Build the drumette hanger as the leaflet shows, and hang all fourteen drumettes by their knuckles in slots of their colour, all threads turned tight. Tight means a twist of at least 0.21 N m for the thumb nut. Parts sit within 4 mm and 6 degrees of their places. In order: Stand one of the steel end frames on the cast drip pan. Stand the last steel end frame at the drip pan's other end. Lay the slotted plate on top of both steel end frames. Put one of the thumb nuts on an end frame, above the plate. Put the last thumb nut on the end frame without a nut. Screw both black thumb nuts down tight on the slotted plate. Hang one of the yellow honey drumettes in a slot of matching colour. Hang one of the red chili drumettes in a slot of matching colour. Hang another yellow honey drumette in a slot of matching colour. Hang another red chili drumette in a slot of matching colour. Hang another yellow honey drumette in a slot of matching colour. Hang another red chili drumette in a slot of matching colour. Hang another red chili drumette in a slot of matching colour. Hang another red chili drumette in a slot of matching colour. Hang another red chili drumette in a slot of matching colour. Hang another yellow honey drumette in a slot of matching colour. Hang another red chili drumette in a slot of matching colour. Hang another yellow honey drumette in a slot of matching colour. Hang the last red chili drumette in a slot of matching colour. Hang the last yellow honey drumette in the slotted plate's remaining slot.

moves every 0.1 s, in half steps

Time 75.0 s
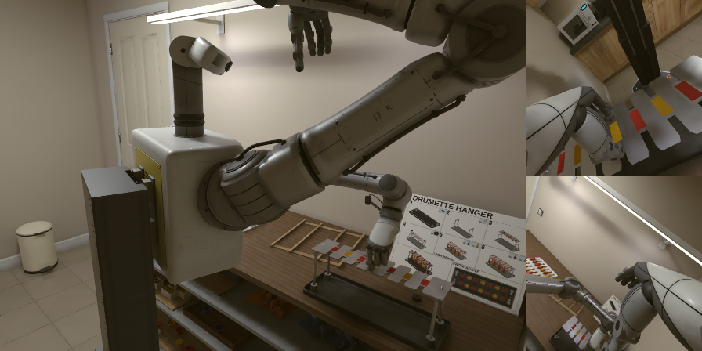C515 R523485449513596526541471586104t508482629i525620631m506621631r489621627e571483369 L587630479509599510560487579024t513481634i518431634m507452568r489453560e522567528

Lt500501500
Lt500501500i499499500
Lt500501500
Lt500502500i500499500
Lt499505500i500494500m500500501
Lt499508499i500484500m500502504r500502505
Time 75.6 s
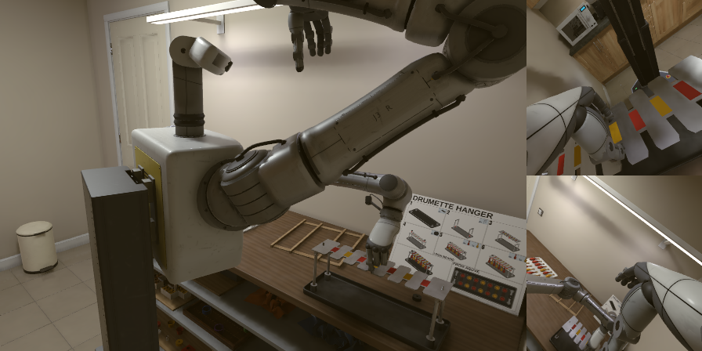C515 R523485449513596526541471586104t508482629i525620631m506621631r489621627e571483369 L587630479509599509561487578026t513483634i517429634m507452568r489453560e522567528

Lt498512499i500477500m500501508r500501505
Lt497517499i500472500m500502508r500501506
Lt497522499i501472498m500500507r500501506
Lt496523498i500483499m500499504
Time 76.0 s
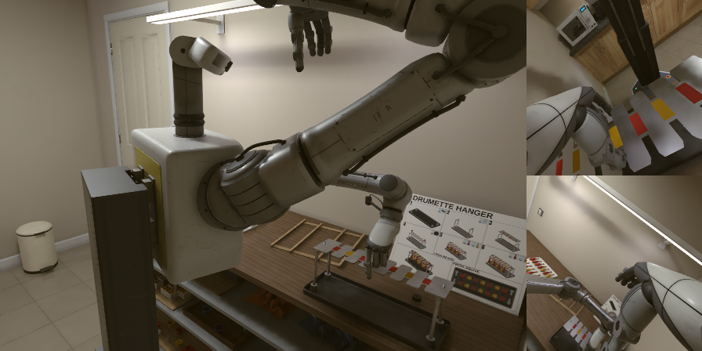C515 R523485449513596526541471586104t508482629i525620631m506621631r489621627e571483369 L586630479509599509561487578046t512491633i516404635m507454576r489455566e522567528

Lt497522497i500496501m500499503r501502504
Lt497518497i499504502
hold
Lt499508498
